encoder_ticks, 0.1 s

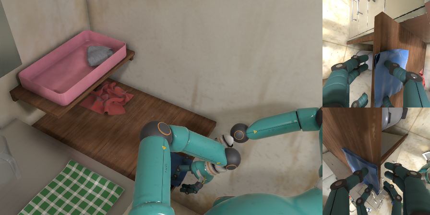R joints 91 60 -96 103 -63 19 -16, 485 -34 822, 12 72 -69, -56 -52 -64, 36, tips 0 -27 146, 12 26 147, -12 26 147. L joints 113 11 -107 90 -96 98 151, 418 34 822, 28 61 -74, 56 52 64, 36, tips 0 27 146, 12 -25 147, -12 -26 146. Torso joints 444. Base. Camera -221 311 1848, 70 -22 -68, -28 -96 2
3078,2730,958,3221,1326,2266,1862,36,0,-27,146,12,26,147,-12,26,147,3332,2177,836,3077,954,3162,3769,36,0,27,146,12,-25,147,-12,-26,146,444,0,0,2048

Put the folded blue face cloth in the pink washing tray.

3073,2727,959,3217,1326,2265,1858,36,0,-27,146,12,26,147,-12,26,147,3332,2176,836,3076,954,3162,3769,36,0,27,146,12,-26,147,-12,-26,146,444,0,0,2048
